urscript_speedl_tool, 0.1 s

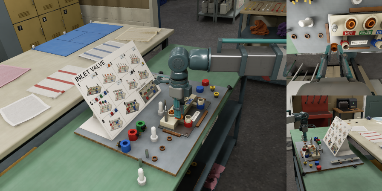R 88 593 777, 0 100 0, 53 0 85, 18. Camera 709, -5 54 84, 100 9 0

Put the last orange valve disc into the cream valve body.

speedl(in_tool([0.076, 0.219, -0.014, 0.00, 0.00, 0.00]), a=5)
rq_move(228)
